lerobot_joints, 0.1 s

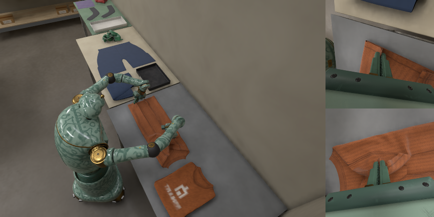R joints 116 27 -108 60 -105 130 -16, 572 -218 894, -45 7 -89, 0 100 8, 4. L joints 109 34 -107 70 -111 128 79, 535 258 831, -50 1 -86, 86 1 -50, 3. Torso joints 190. Base. Camera 160 -848 2193, 32 54 -78, 88 -47 4
{"right_j1.pos": 115.8, "right_j2.pos": 26.8, "right_j3.pos": -108.1, "right_j4.pos": 60.5, "right_j5.pos": -104.7, "right_j6.pos": 129.9, "right_j7.pos": -15.6, "right_grip.pos": 3, "left_j1.pos": 108.9, "left_j2.pos": 34.0, "left_j3.pos": -106.8, "left_j4.pos": 69.9, "left_j5.pos": -111.2, "left_j6.pos": 127.9, "left_j7.pos": 79.1, "left_grip.pos": 2, "t1.pos": 189.6, "forward.pos": 0.0, "left.pos": 0.0, "turn_left.pos": 0.0}

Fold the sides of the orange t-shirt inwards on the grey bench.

{"right_j1.pos": 112.7, "right_j2.pos": 21.7, "right_j3.pos": -111.5, "right_j4.pos": 50.2, "right_j5.pos": -104.5, "right_j6.pos": 132.1, "right_j7.pos": -23.2, "right_grip.pos": 5, "left_j1.pos": 108.9, "left_j2.pos": 33.9, "left_j3.pos": -106.9, "left_j4.pos": 69.7, "left_j5.pos": -111.1, "left_j6.pos": 128.0, "left_j7.pos": 78.9, "left_grip.pos": 0, "t1.pos": 189.6, "forward.pos": 0.1, "left.pos": 0.0, "turn_left.pos": 0.0}
